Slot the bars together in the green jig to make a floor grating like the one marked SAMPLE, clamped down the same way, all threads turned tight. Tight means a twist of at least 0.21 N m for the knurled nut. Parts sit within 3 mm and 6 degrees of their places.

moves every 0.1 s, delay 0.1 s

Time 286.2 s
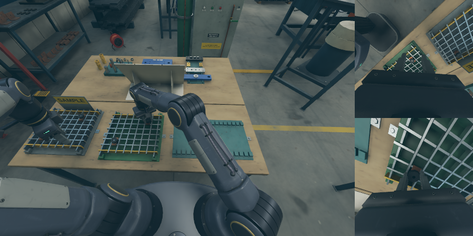C553 R456666370500600500406500467030e506579316 L391618314500600500431500572041e430531252

R501499499500553501500
R501499499500552501500
R501499499500552501500
R501499499500553501500
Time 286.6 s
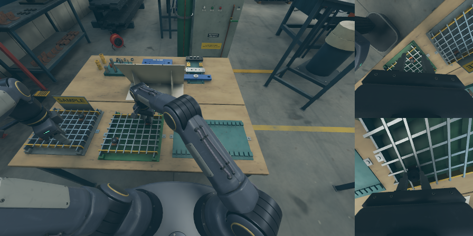C553 R456666370500600500406500535030e503578314 L391618314500600500431500572041e430531252

R501499499500553500500
R501499499500552500500
R501499499500552500500
R501499499500553500500
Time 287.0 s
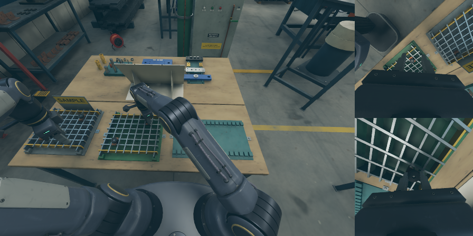C553 R456666370500600500458500591030e500578312 L391618314500600500431500572041e430531252

R501499499500553500500
R501499499500553500500
R501499499500552500500
R501499499500548500500
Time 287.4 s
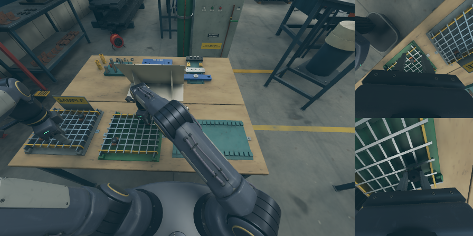C553 R456666370500600500544500590030e496579308 L391618314500600500431500572041e430531252

R501499499500531500500
R501499499501511500500
R501499499501502500500
hold
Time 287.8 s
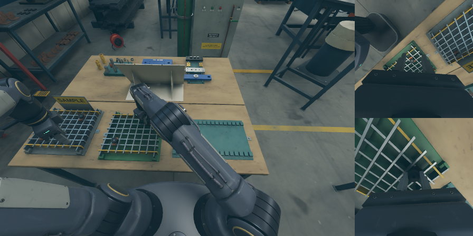C553 R456666370500600500567500574030e495579307 L391618314500600500431500572041e430531252

R501499499500500500511
hold
hold
hold
R501499499500496500500
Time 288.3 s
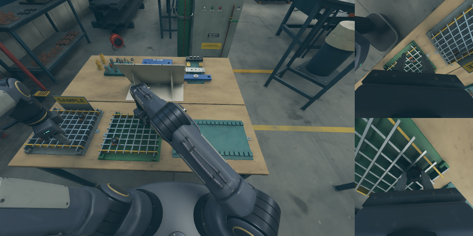C553 R456666370500600500567500574041e495579307 L391618314500600500431500572041e430531252

R501499499500478500500
R501499499500459500500
R501499499500450500500
R501499499500447500500
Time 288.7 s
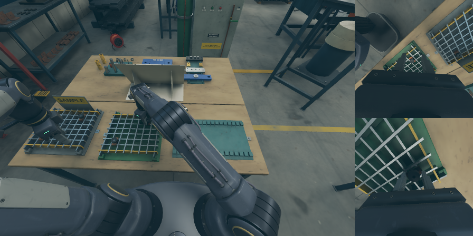C553 R456666370500600500532500595041e497579309 L391618314500600500431500572041e430531252

R501499499500447500500
R501499499500447500500e504500504
R501499499501448500500
R501499499501448500500
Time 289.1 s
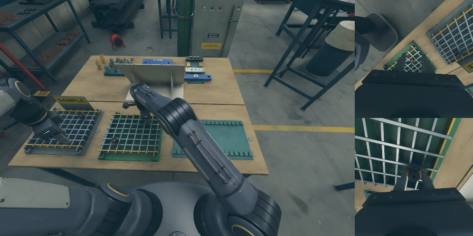C553 R456666370500600500455500589041e500578311 L391618314500600500431500572041e430531252

R501499499500447500500
R501499499500448500500
R501499499500447500500
R501499499500447499500
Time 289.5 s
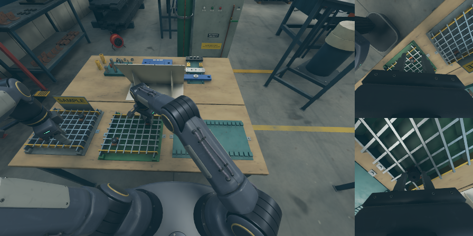C553 R456666370500600500409499541041e502578313 L391618314500600500431500572041e430531252

R500499499500447499500
R501499499500448500500
R501500499500448500500
R501499499500448500500
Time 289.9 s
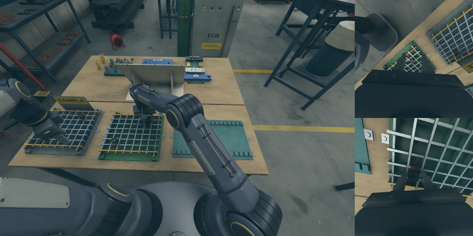C553 R456666370500600500411500455041e506579317 L391618314500600500431500572041e430531252

R501499499500448500500
R501499499500448500500
R501499499500447500500
R501499499501447500500
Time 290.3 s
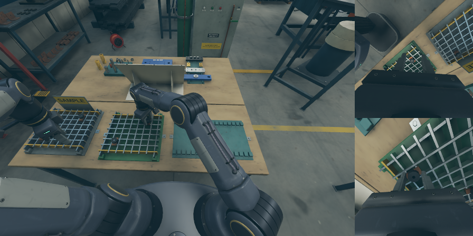C553 R456666370500600500469500405041e510580319 L391618314500600500431500572041e430531252

R501499499501448500500
R501499499500448500500
R501499499500448500500
R501500500500448500500
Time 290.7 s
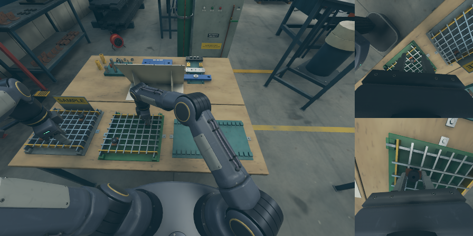C553 R456666370500600500545500411041e513581322 L391618314500600500431500572041e430531252

R501499499501448500500
R501499499501448500500
R501499499501447500500
R501500499500450500500
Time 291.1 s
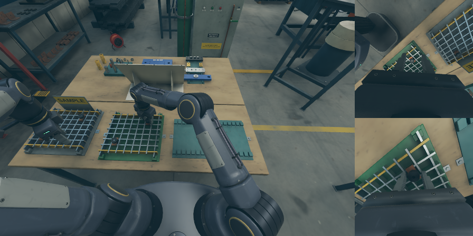C553 R456666370500600501595501468041e515582324 L391618314500600500431500572041e430531252

R501499499500468500500
hold
hold
R500500499500500500460
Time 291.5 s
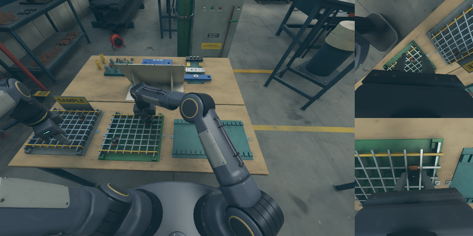C553 R456666370499600500600501506041e516583325 L391618314500600500431500572041e430531252

hold
hold
hold
hold
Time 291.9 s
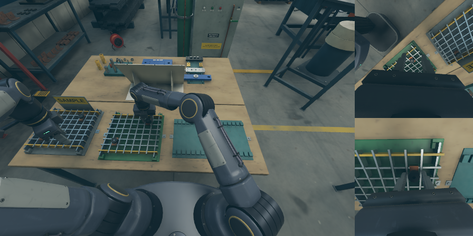C553 R455666370500600500600500506031e516584325 L391618314500600500431500572041e430531252

hold
R501499498500504500500
R501499498500522500500
R501499498500541500500
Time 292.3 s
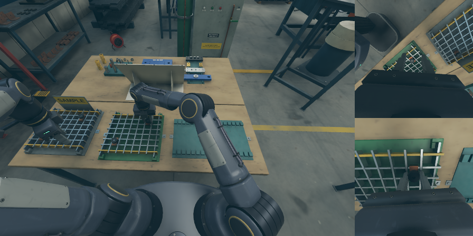C554 R456666370500600500600500499030e515583324 L391618314500600500431500572041e430531252

R501499499500551500500
R501499499500554500500
R501499499500552500500
R501499499500553500500
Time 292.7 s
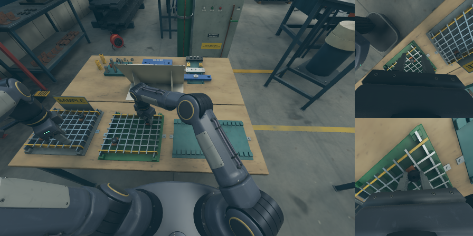C553 R456667370500600500573500431030e513582322 L391618314500600500431500572041e430531252

R501499499500552500500
R501499499500553501500
R501499499500552501500
R501499499500552500500
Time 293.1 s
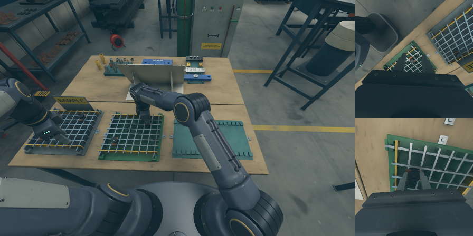C553 R456667370500600500504500400030e510580320 L391618314500600500431500572041e430531252

R501499499500553500500
R501499499500553500500
R501499499500553500500
R501499499500552500500
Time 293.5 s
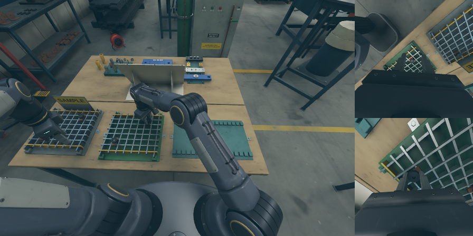C553 R456667370500600500432500427030e507579317 L391618314500600500431500572041e430531252

R501499499500553500500
R501499499500553501500
R501499499500553501500
R501499499500552500500
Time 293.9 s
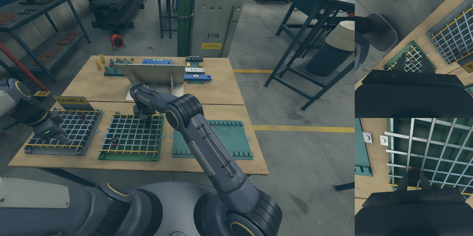C553 R456667370500600500401500487030e505579315 L391618314500600500431500572041e430531252

R501499499500553500500
R501499499500552500500
R501499499500552500500
R501499499500552500500
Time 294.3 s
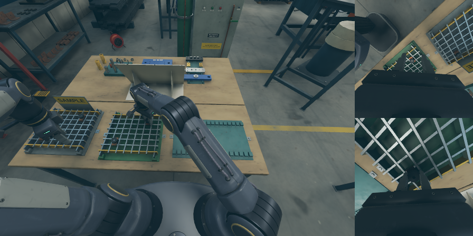C553 R456667370500600500427500568030e501579312 L391618314500600500431500572041e430531252

R501499499500553500500
R501499499500553500500
R501499499500553500500
R501499499500552500500
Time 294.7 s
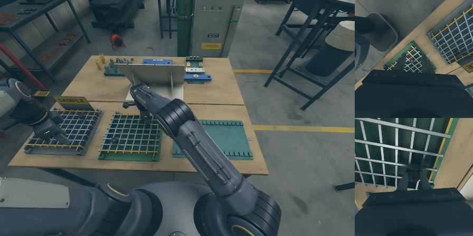C553 R456667370500600500497500600030e497579309 L391618314500600500431500572041e430531252

R501499499500552500500
R501499499500549500500
R501499499501532500500
hold
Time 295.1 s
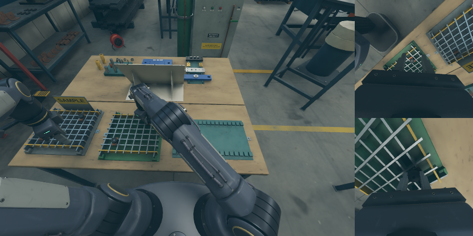C553 R456667370500600500564500577030e495580307 L391618314500600500431500572041e430531252

R501498499500502500500
hold
hold
hold
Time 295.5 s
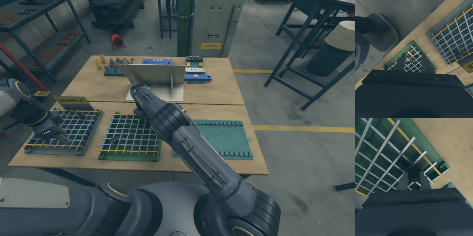C554 R456667370500600500567500574030e495580307 L391618314500600500431500572041e430531251

hold
hold
hold
R501497498
hold
hold
hold
R501497498500500500511
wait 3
R501499499
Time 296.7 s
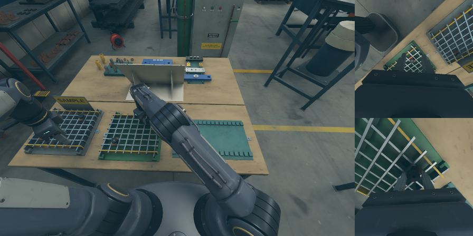C553 R456666370500600500567500574041e495580307 L391618314500600500431500572041e430531252

hold
R501500499500488500500
R501499499500467500500
R502499499500453500500
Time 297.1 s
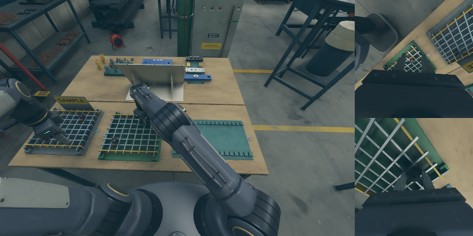C553 R456666370500600500549500587041e496580308 L391618314500600500431500572041e430531252

R501499499500448500500
R501500499500448500500
R501499499501446500500
R501499499500447500500
